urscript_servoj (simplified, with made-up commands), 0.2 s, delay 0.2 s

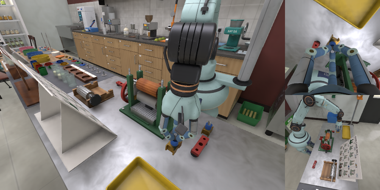R joints -18 26 88 -4 57 110, 492 158 122, -2 -1 -100, 0 -100 1, 6, tips 0 -11 146, 10 5 147, -10 5 147. Torso joints 208. Base. Camera 751 278 424, -61 -59 -52, -69 72 -1
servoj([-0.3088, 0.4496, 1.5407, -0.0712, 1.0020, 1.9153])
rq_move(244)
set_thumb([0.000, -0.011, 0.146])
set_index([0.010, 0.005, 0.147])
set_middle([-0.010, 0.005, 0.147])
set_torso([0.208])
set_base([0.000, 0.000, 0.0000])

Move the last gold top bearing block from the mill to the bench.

servoj([-0.3016, 0.5270, 1.5941, -0.0763, 0.8652, 1.9185])
rq_move(255)
set_thumb([0.000, 0.001, 0.140])
set_index([-0.007, -0.004, 0.136])
set_middle([0.007, -0.004, 0.136])
